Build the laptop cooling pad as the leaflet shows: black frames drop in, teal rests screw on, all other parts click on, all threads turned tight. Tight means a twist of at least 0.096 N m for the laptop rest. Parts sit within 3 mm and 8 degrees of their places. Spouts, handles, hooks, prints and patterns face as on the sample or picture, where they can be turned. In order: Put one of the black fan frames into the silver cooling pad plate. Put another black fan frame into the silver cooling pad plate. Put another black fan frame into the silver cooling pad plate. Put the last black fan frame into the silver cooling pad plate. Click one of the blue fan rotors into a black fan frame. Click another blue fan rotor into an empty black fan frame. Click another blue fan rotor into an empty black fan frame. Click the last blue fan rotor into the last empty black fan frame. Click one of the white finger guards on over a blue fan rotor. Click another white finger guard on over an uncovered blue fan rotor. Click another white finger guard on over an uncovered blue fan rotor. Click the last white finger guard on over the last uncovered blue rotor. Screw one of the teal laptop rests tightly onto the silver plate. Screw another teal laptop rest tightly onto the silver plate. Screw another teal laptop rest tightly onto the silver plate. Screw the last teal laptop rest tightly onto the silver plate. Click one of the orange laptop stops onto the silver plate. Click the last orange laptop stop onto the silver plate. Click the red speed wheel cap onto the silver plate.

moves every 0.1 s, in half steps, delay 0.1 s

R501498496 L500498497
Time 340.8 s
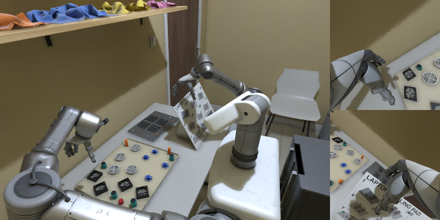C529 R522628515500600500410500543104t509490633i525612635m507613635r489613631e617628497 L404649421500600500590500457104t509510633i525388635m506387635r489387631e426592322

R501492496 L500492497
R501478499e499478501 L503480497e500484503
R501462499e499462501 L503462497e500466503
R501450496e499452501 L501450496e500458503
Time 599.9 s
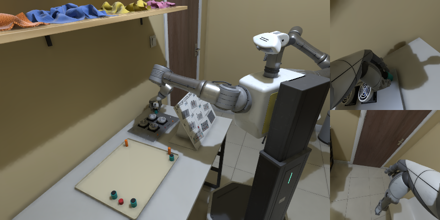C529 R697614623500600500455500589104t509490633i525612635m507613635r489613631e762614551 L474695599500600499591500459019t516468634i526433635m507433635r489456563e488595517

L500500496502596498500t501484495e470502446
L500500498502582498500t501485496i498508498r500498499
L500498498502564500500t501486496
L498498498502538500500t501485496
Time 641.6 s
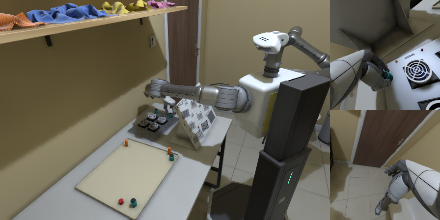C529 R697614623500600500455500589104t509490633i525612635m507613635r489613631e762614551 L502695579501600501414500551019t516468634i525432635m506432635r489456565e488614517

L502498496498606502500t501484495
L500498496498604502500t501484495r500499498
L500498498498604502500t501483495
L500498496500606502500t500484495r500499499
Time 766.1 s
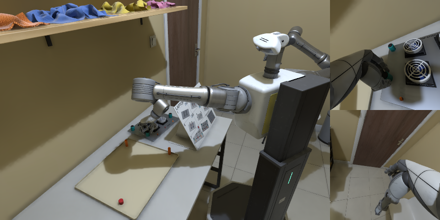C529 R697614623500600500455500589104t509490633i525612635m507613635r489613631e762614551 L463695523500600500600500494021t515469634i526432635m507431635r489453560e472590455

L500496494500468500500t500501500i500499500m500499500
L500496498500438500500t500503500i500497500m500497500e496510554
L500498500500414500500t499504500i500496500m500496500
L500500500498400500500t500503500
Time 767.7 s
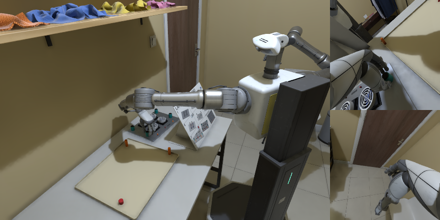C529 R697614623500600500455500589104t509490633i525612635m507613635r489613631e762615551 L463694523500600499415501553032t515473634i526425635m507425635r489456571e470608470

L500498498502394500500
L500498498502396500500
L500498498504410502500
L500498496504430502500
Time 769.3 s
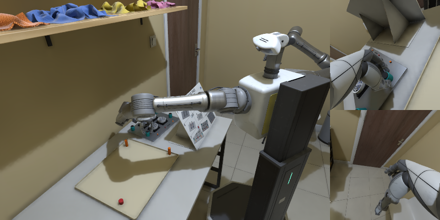C529 R697614623500600500455500589104t509490633i525612635m507613635r489613631e762614551 L463694523500600500415500447022t515470634i526431636m507431636r489456571e472604446

L502500500500542500500t501489496r500500497e494510540
L502498500500566500500t501488497i499505499m500505498r500500497
L502498500500586500500t501487496i499506498m500506497r500500497
L502498500498598502500t501486496i499507498r500500497
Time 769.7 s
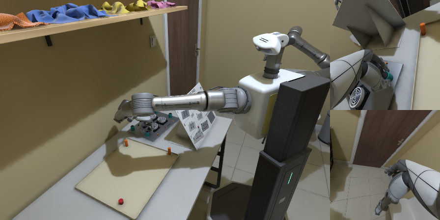C529 R697614623500600500455500589104t509490633i525612635m507613635r489613631e762614551 L462694523500600501402501481020t516468633i525432635m506432635r489456567e471606453

L502498500498604502500t501485496i499508498m500507498r500499497
L502498500498606500500t500485496r500499497
L502498498498608500500t500485496r500499497e506490570
L502498498498606502500t500485496r500499497
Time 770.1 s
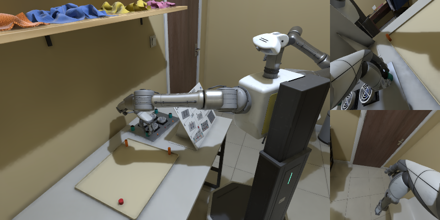C529 R697614623500600500455500589104t509490633i525612635m507613635r489613631e762614551 L463695523501600501417500556019t516468634i526432635m507433635r489455563e470609468

L502498500498606502500t500485496
L502498498498606502500t500485496r500499498
L502498498498606502500t500485496m500507497r500499499
L500498498498606500500t500485496
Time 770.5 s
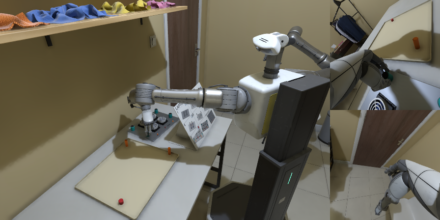C529 R697614623500600500455500589104t509490633i525612635m507613635r489613631e762615551 L463694523500600501482500598019t516468634i526432635m507433635r489454560e471604477

L500498498500606500500t500485496
L500498498500606500500t500485495e502464486
L500498498500606502500t500485496
L500498498500604502500t500485496
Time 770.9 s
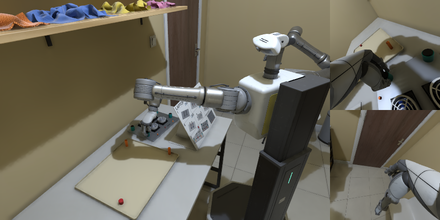C529 R697614623500600500455500589104t509490633i525612635m507613635r489613631e762615551 L463694523500600500559500581019t516468634i526432635m507433635r489454560e472598475

L500498498500604500500t500485496
L500500500500602500500t500485496
L500498500500586500500t499485496
L500498498502566500500t499485496
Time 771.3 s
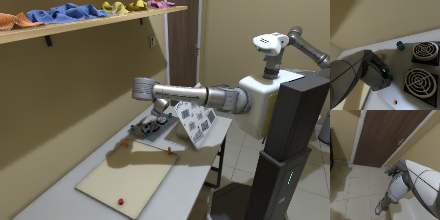C529 R697614623500600500455500589104t509490633i525612635m507613635r489613631e762615552 L463694523500600499599500517019t516468634i526432635m507433635r489454560e472592463

L500498500502536500500t499485496
L500498500t499485495
Lt499485495
Lt499484495
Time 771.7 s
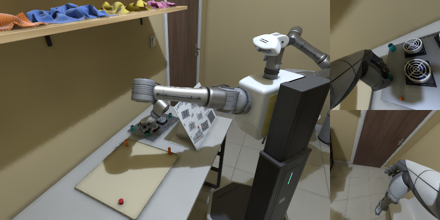C529 R697614623500600500455500589104t509490633i525612635m507613635r489613631e762615552 L463694523500600500600500493019t516468634i526432635m507433635r489454560e472590455

Lt499488496i499505498m500505498
Lt500496499i500502499m500502499
Lt500501500i500499500m500499500
hold
L500498500500494500500t500501500i500499500m500499500e498496510
L500498498500468500500i500499500m500499500e496502532
L500500498500438500500t500502500i500497500m500497500
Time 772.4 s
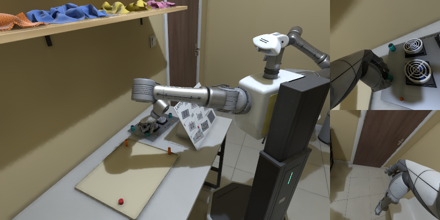C529 R697614623500600500455500589104t509490633i525612635m507613635r489613631e762614551 L463694523500600500600500495023t515470634i526431635m507431635r489454560e472590456

L500500500500414500500t499504500i500496500m500496500
L500500498500400500500
L502500498498394500500t500502500i500497500m500497500r500502504e500528566
L502500498498394500500r500503507
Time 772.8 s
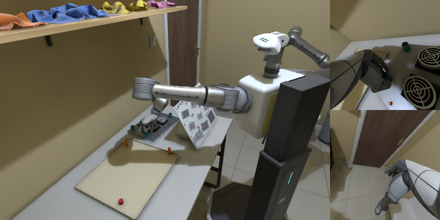C529 R697614623500600500455500589104t509490633i525612635m507613635r489613631e762614551 L462694524500600501586500551030t515473634i526427635m507427635r489454560e471594468

L502498498498394500500r500502508
L502498496500394500500m500499500r500501506
L500500496500394500500r500500504
L500500496500394498500r500500503e500528514
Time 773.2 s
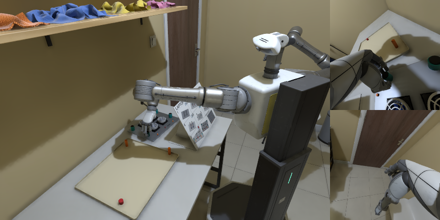C529 R697614623500600500455500589104t509490633i525612635m507613635r489613631e762615551 L463694523499600500523500597032t515474634i526426635m507426635r489456568e472601476

L500500498500396498500
L500498500500396500500
L500498496500394500500
L500498496502394498500
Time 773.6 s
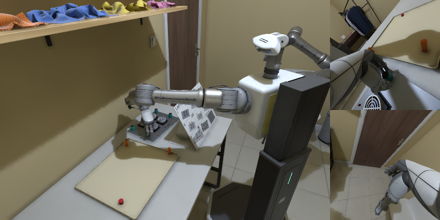C529 R697614623500600500455500589104t509490633i525612635m507613635r489613631e762615551 L463694524499600500447500585032t515474634i526426635m507425635r489456571e471606476

L500500496502394498500
L500500496502394500500
L500498498502396500500
L502498498502396500500
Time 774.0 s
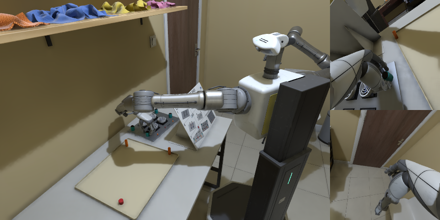C529 R697614623500600500455500589104t509490633i525612635m507613635r489613631e762615551 L463695523499600499402500521032t515474634i526426635m507425635r489456571e470609464

L502498496502394500500e508470414
L500498496502396500500
L502498496504412500500
L502498496504432500500
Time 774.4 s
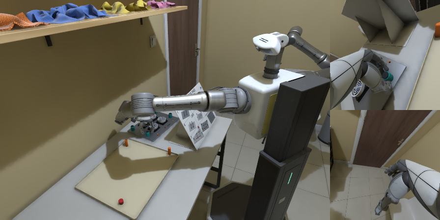C529 R697614623500600500455500589104t509490633i525612635m507613635r489613631e762614551 L462695523499600498416499446032t515474634i526426635m507425635r489456571e472604447

L502496498502462500500
L502498498502486500500
hold
hold
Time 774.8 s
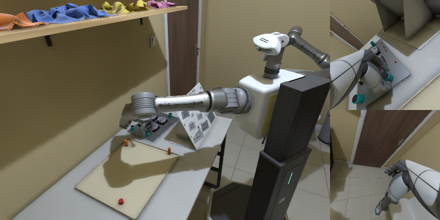C529 R697614623500600500455500589104t509490633i525612635m507613635r489613631e762614551 L463694523500600499438499422032t515474634i526426635m507425635r489456571e473600439

L502498498t500499500i500501500m500501500
Lt501496500i500504500m500505500
Lt501492500
Lt501496500i500504500m500505500
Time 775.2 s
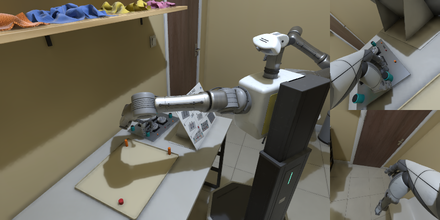C529 R697614623500600500455500589104t509490633i525612635m507613635r489613631e762614551 L463694523500600500438500422028t515472634i526428635m507428635r489456571e473600439

Lt500501500i500504500m500505500
Li500504500
L502498500500508500500t500501500i500502500m500501500
L502498498500520500500t501493499m500502499r500500499
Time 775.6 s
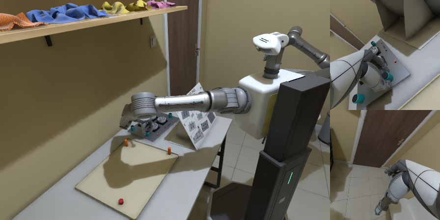C529 R697614623500600500455500589104t509490633i525612635m507613635r489613631e762614551 L463694523500600500437500422023t515471634i526432635m507432636r489456571e473600439

L502500498500542500500t501486497i499504499m500505498r500500497
L502500500500564500500t502482496i499506498m500507497
L502500500500584500500t501484496i499506498r500500497
L502498500498600500500t501483496i499507498m500508497r500500497
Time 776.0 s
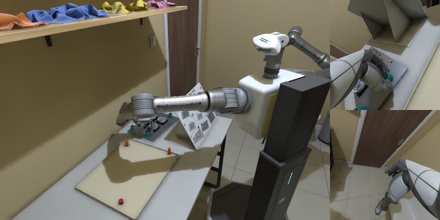C529 R697614623500600500455500589104t509490633i525612635m507613635r489613631e762614551 L463694523500600501413500451019t515468634i526433635m507433635r489456568e472604445

L502498500498606500500t501483495r500500497e492524594
L502500500498606500500t501483495r500500497
L502498500498606500500t501484495r500499497
L504498500498606500500t501484496r500499497
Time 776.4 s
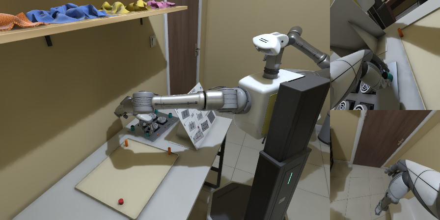C529 R697614623500600500455500589104t509490633i525612635m507613635r489613631e762615551 L463695523500600501404500527019t515468634i526433635m507433635r489456565e470609462

L504500500498606502500t501484496r500499497
L504498500498608502500t501484496e506482552
L502498500498608502500t501484495r500499498
L502500500498606500500t501483495
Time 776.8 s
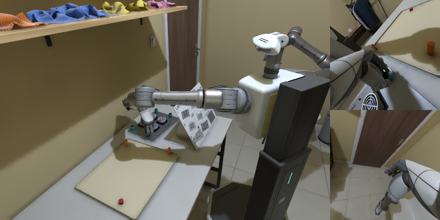C529 R697614623500600500455500589104t509490633i525612635m507613635r489613631e762615551 L463694523500600501453499588019t515468634i526433635m507433635r489455562e471607474

L502500498498606500500t501484495r500498499
L502500498500606502500t501484495e502468502
L502500498500606502500t501484495
L502500498500608500500t501484495
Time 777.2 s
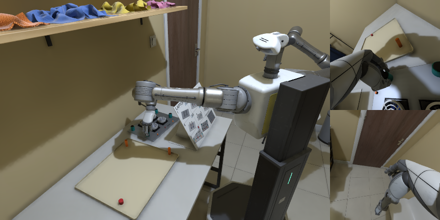C529 R697614623500600500455500589104t509490633i525612635m507613635r489613631e762614551 L463695523500600500530500595019t516468634i526433635m507433635r489453560e472601476

L502500498500608500500t500484495
L502500498500606500500t500484495
L500500498500606500500t500484495e502470444
L500500498500606500500t500484496
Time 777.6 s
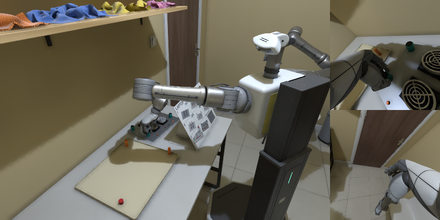C529 R697614623500600500455500589104t509490633i525612635m507613635r489613631e762614551 L463695523500600500590500545019t516468634i526433635m507433635r489453560e471595468

L502500498502606500500t500484496
L502500498502608500500t500484496
L502500498502608498500t500484495
L502500498502604498500t500484495
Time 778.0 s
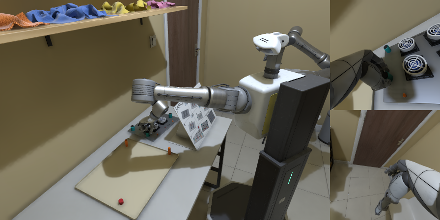C529 R697614623500600500455500589104t509490633i525612635m507613635r489613631e762614551 L463695523500600499594500466019t516468634i526433635m507433635r489453560e473589451

L502500498502588500500t500484495
L502500498502568500500t500484495e510486472
L502500500502538498500t500484496
Lt500484496
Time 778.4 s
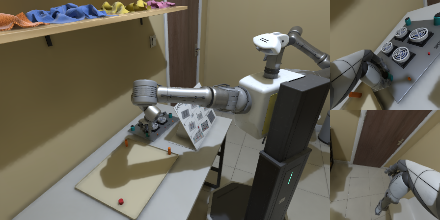C529 R697614623500600500455500589104t509490633i525612635m507613635r489613631e762614551 L463695523499600499559500419019t516468634i526433635m507433635r489453560e476586439

L502498500502502498500t500484495
Lt500484495
Lt500484495
Lt500488497i499505499m500506498
Lt500496499i500502499m500502499
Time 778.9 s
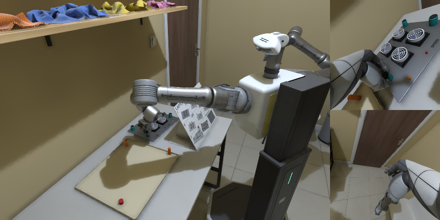C529 R697614623500600500455500589104t509490633i525612635m507613635r489613631e762614551 L463695523500600500557500418019t516468634i526433635m507433635r489453560e476585439

Lt500501500i500499500m500499500
hold
L502500498500494500500t500501500i500499500m500499500
L502500498500470500500i500499500m500499500
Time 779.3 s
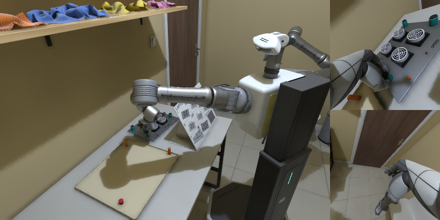C529 R697614623500600500455500589104t509490633i525612635m507613635r489613631e762614551 L463695523500600500558500418022t515470634i526432635m507431635r489453560e476585439

L502500498500444500500t500503500i500497500m500497500
L500500500500422500500t499504500i500494500m500494500r500501503
L500498500500406502500m500494499r500503507
L500498498498400502500m500496500r500503507e484518584
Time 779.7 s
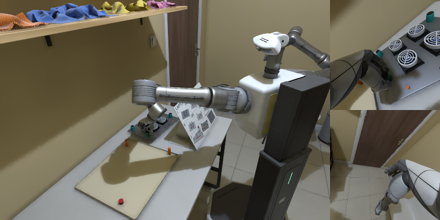C529 R697614623500600500455500589104t509490633i525612635m507613635r489613631e762614551 L463695523501600501588499453030t515473634i526427635m507427635r489454562e475587443

L500498498498400502500i499499500m500499500r500502507
L500498500498402502500m500501500
L502500498498402500500m500501500r500500503
L502500496498400500500e498524578
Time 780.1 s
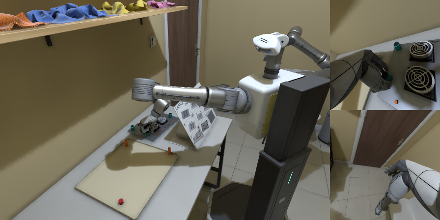C529 R697614623500600500455500589104t509490633i525612635m507613635r489613631e762614551 L463695524500600501597499525033t515474634i525425635m507425635r489456570e472592460

L500498498498400500500t500499500r500500501
L500498498498402500500
L500500498498402500500
L500498498498402500500
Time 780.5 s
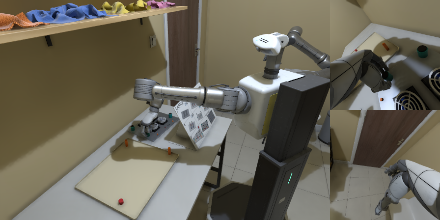C529 R697614623500600500455500589104t509490633i525612635m507613635r489613631e762615551 L463695523500600501554500584032t515473634i525425635m507425635r489456571e472597473

L500500498500400500500
L500500498500402500500
L500498498500404498500
L500500498500402498500
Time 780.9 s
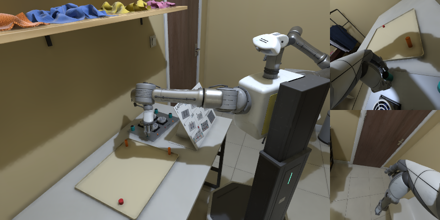C529 R697614623500600500455500589104t509490633i525612635m507613635r489613631e762615551 L463695524499600500482500598032t515473634i525425635m507425635r489456571e471604477

L500500496502406500500e498520480
L500500496502420500500
L500498498502438500500
L498498498502464500500
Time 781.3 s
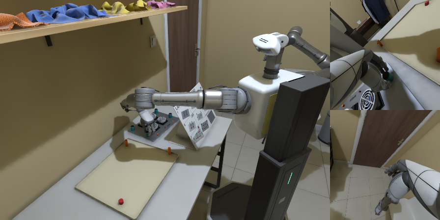C529 R697614623500600500455500589104t509490633i525612635m507613635r489613631e762615551 L463695523500600499426500567032t515473634i525425635m507425635r489456571e471609473

hold
hold
hold
L500498496t500498500i500501500m500502500
L500498496500500500500t501495500i500504500m500505500
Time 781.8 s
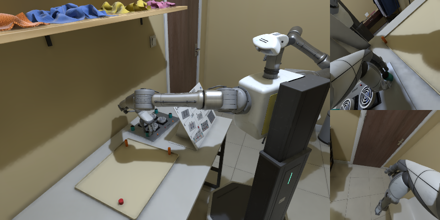C529 R697614623500600500455500589104t509490633i525612635m507613635r489613631e762615551 L463695523500600500419500559032t515473634i525425635m507425635r489456571e471609471

L500500496
L500500498t501496500i500504500m500505500
Lt500501500i500504500m500505500
L500498498500502500500i500504500
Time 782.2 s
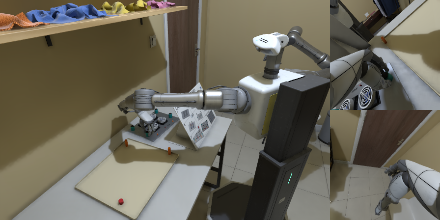C529 R697614623500600500455500589104t509490633i525612635m507613635r489613631e762615551 L462695523500600500419500559024t515470634i525429635m507430635r489456571e471609471

L500498498500508500500t500499500i500502500m500501500
L500498498500518500500t501493498m500503498
L500500498500538500500t501487497i499504498m500505497r500500497
L500500498500558500500t501487496m500506497
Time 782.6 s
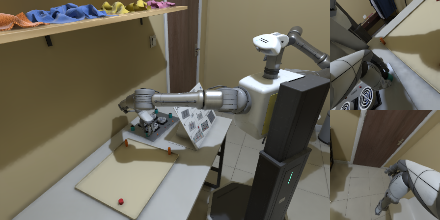C529 R697614623500600500455500589104t509490633i525612635m507613635r489613631e762615551 L462695523500600500424500565022t515470634i525431635m507431636r489456571e471609472

L502498498500574500500t501489497r500500497
L502498498500586500500t501487497i500505499m500507498r500500497e504478526
L502498498500594502500t501485497i500506499r500500497
L502498498500594502500t501484495i499507498m499508497r500500497
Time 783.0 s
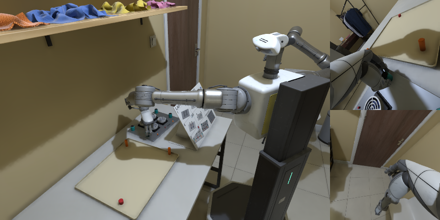C529 R697614623500600500455500589104t509490633i525612635m507613635r489613631e762615551 L462695523501600500467500595020t516468634i525432635m507432635r489456567e471606476

L500498498498592500500t501483495i499506498r500499497
L500498496498592500500t501484495r500499497
L500498496500594500500t501484495r500499497
L500498496500594500500t501484495r500499497e500468472
